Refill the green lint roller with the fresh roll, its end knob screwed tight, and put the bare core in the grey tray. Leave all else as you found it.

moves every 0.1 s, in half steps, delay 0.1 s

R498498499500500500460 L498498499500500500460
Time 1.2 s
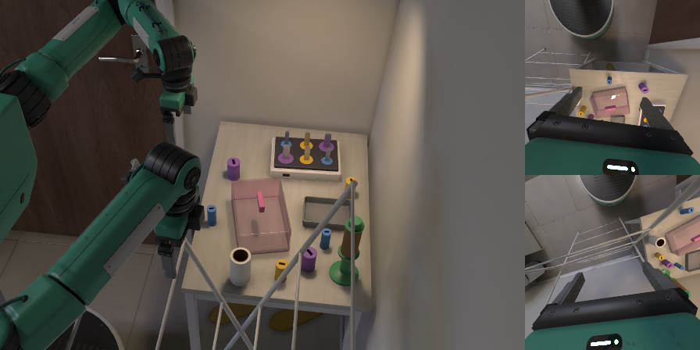C546 R471731418500600501524499597110e415697346 L458752527499600500523500597110e414711608

R488484502501498498500 L499498498500500500460
R475464508503496495500 L501500498500500500460
R460440512504494493500e481468493 L503502495500500500469
R449424518503490489500e467440495 L505504494
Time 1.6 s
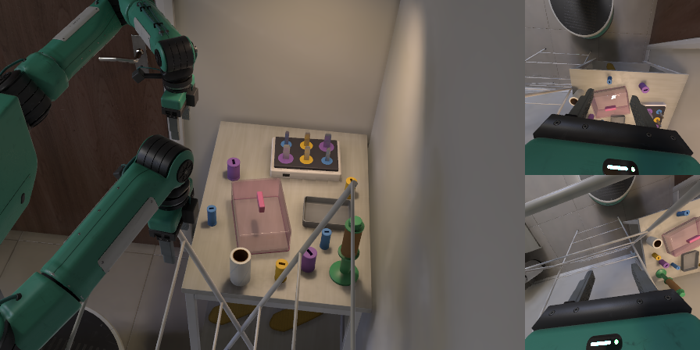C546 R467724420503600503521497598070e413693345 L459752527499600500523500597056e414710608

R440418523504488486500e463436495 L506506494
R437420526506486486500 L506506494
R431426527507484483500 L510506491
R425438529509482483500 L510506491
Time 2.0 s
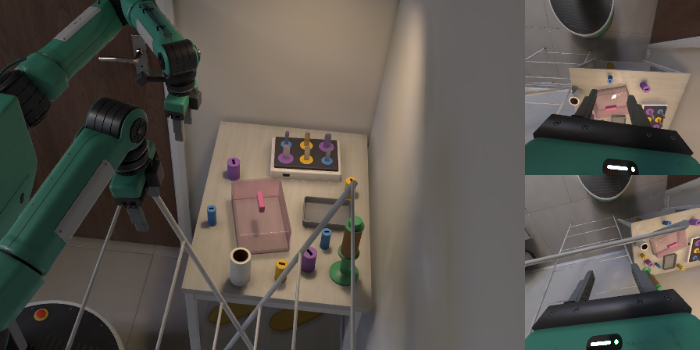C546 R453707426515599507509491599070e405682343 L461754526499600500523500597056e416710606

R421456535510480478500 L508506493
R414482539509476476500e473488479 L505504494
R417514538509476476500 L503502495501500498500
R431542534510478478500 L503502497
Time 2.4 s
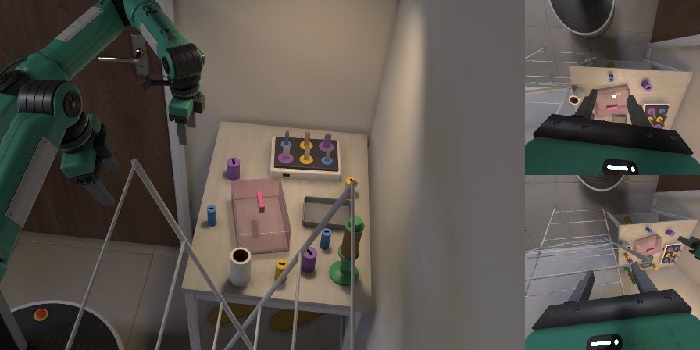C546 R436703434530594517491485598070e399679339 L463755525500600501523500597056e418710605

R451552523509482483500e508540479 L505502496
R469544514507488489500 L505502494
R483526505503494495500
R492508502
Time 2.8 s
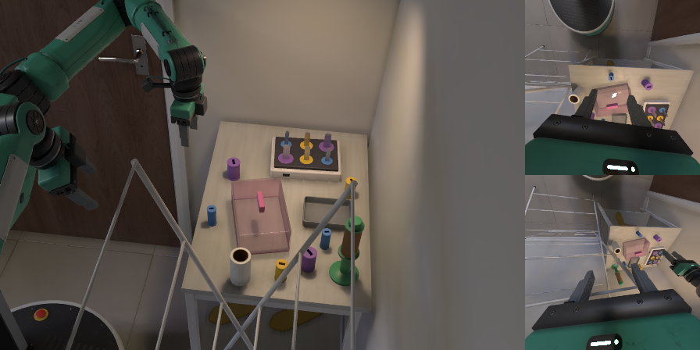C546 R429712438537590525480482596070e400685335 L464756524500600501523499597056e419709605

hold
hold
R497500497 L498498499
hold
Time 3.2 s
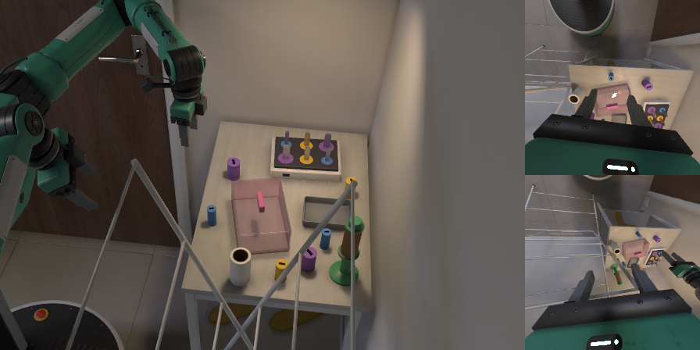C546 R428712438537590524480482596070e401685335 L464756524500600501523499597056e418709605

hold
R494498495 L495496497
R494498495
hold
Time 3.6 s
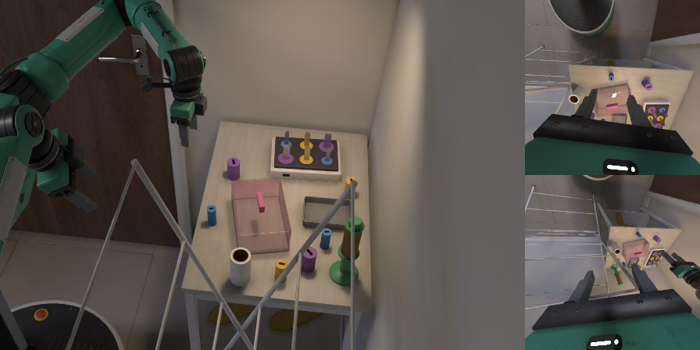C546 R428712438537590524480482596070e400685335 L464756524500600501523499597056e418709605

hold
hold
B500507491
B502519476
B503532459
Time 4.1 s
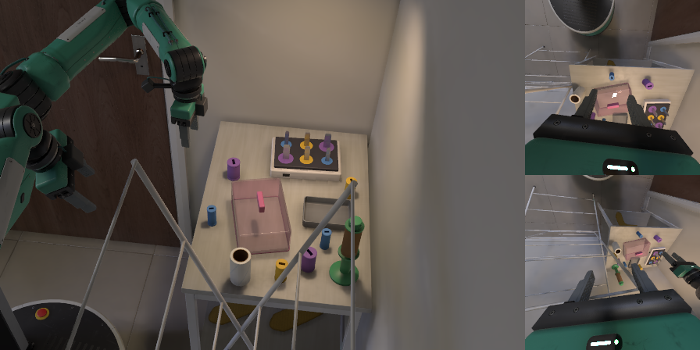C546 R428712437538590524483482597070e397685336 L466755522500600501526499596056e424709605

B504542446
B505548440
B506548439
B505543444
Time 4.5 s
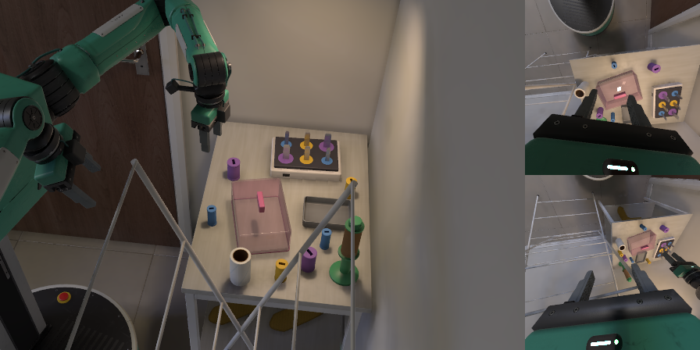C546 R430712441541590516500482598070e381685346 L482756518500600501543500590056e455709606

B503534455
B502522471
hold
hold
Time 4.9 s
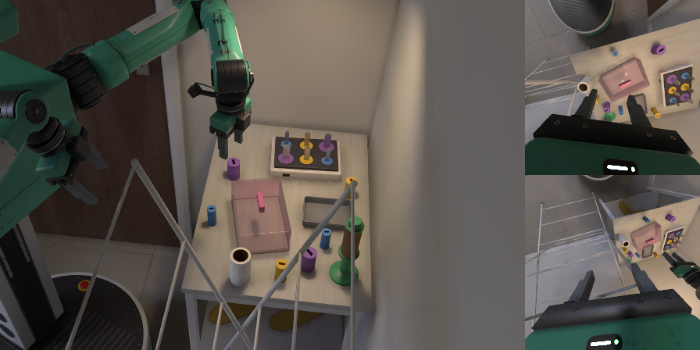C546 R431712442542590512509482598070e372685351 L491756514500600501551499586056e471709604

hold
hold
hold
hold
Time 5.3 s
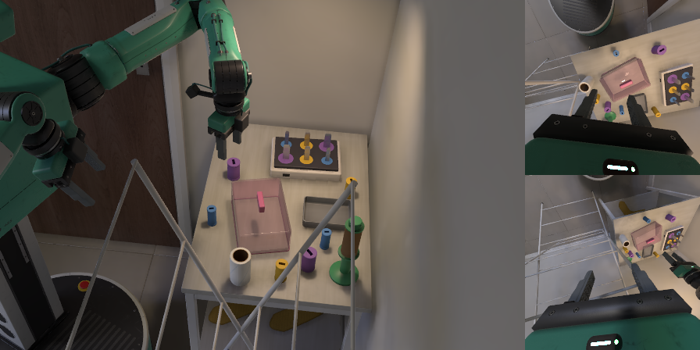C546 R430712441542590512509482598070e373685352 L490756513500600501551499586056e470709604

hold
hold
R494502499 L498498497
R498522511501494494500 L509504492
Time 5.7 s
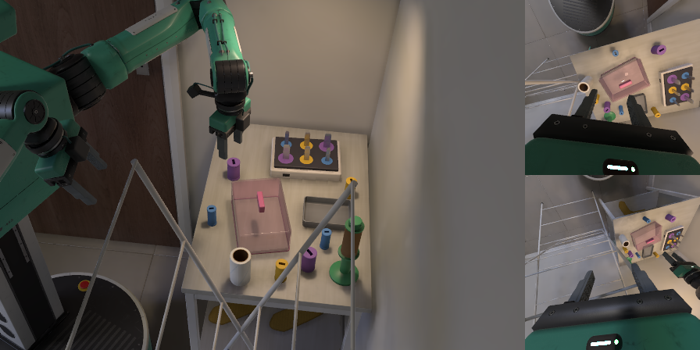C546 R430712442542590512509482598070e373685352 L490756513500600501551499586056e470709604

R502548525502488492500 L523510484500498500500
R509572530501484487500 L540516473500496500500
R513588533503480483500 L552518467500494500500
R515596533503478483500e528560491 L558518465
